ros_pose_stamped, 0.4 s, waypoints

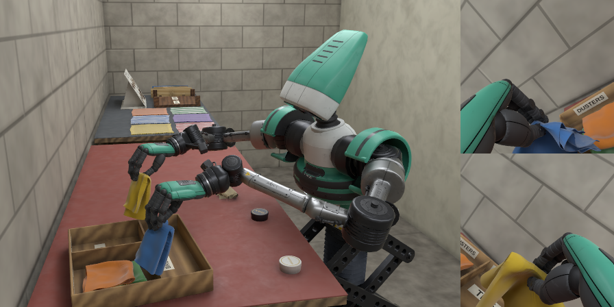R 632 -183 205, 61 7 -79, 78 8 62, 0, tips 16 39 123, 20 54 125, 4 54 125, -13 49 122, -27 51 109. L 689 100 190, 55 -6 -83, -83 10 -55, 0, tips 12 -39 125, 23 -50 125, 4 -52 128, -13 -48 122, -28 -49 109. Base. Camera 1017 1040 641, -47 -84 -28, -87 49 0
right_pose: {position: {x: 0.6321, y: -0.1828, z: 0.2047}, orientation: {x: 0.634, y: 0.701, z: 0.243, w: 0.217}}
right_gripper: {position: 0.0003}
right_thumb: {thumb_x: 0.0156, thumb_y: 0.0390, thumb_z: 0.1235}
right_index: {index_x: 0.0203, index_y: 0.0545, index_z: 0.1252}
right_middle: {middle_x: 0.0036, middle_y: 0.0542, middle_z: 0.1254}
right_ring: {ring_x: -0.0129, ring_y: 0.0489, ring_z: 0.1219}
right_little: {little_x: -0.0275, little_y: 0.0506, little_z: 0.1091}
left_pose: {position: {x: 0.6890, y: 0.0997, z: 0.1902}, orientation: {x: -0.635, y: 0.717, z: -0.213, w: 0.193}}
left_gripper: {position: 0.0000}
left_thumb: {thumb_x: 0.0120, thumb_y: -0.0389, thumb_z: 0.1250}
left_index: {index_x: 0.0227, index_y: -0.0495, index_z: 0.1255}
left_middle: {middle_x: 0.0037, middle_y: -0.0522, middle_z: 0.1278}
left_ring: {ring_x: -0.0126, ring_y: -0.0475, ring_z: 0.1218}
left_little: {little_x: -0.0278, little_y: -0.0490, little_z: 0.1091}
base: {forward: 0.0000, left: 0.0000, turn_left: 0.000}

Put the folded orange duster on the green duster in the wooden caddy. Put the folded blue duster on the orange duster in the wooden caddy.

right_pose: {position: {x: 0.6320, y: -0.1827, z: 0.2048}, orientation: {x: 0.634, y: 0.701, z: 0.243, w: 0.217}}
right_gripper: {position: 0.0000}
right_thumb: {thumb_x: 0.0173, thumb_y: 0.0597, thumb_z: 0.1146}
right_index: {index_x: 0.0200, index_y: 0.0433, index_z: 0.1209}
right_middle: {middle_x: 0.0043, middle_y: 0.0470, middle_z: 0.1221}
right_ring: {ring_x: -0.0127, ring_y: 0.0490, ring_z: 0.1215}
right_little: {little_x: -0.0274, little_y: 0.0506, little_z: 0.1091}
left_pose: {position: {x: 0.8104, y: 0.0082, z: 0.1622}, orientation: {x: -0.633, y: 0.749, z: -0.148, w: 0.127}}
left_thumb: {thumb_x: 0.0178, thumb_y: -0.0650, thumb_z: 0.1144}
left_index: {index_x: 0.0196, index_y: -0.0359, index_z: 0.1193}
left_middle: {middle_x: 0.0048, middle_y: -0.0404, middle_z: 0.1219}
left_ring: {ring_x: -0.0125, ring_y: -0.0473, ring_z: 0.1217}
left_little: {little_x: -0.0277, little_y: -0.0489, little_z: 0.1091}
base: {forward: -0.0001, left: 0.0000, turn_left: 0.000}
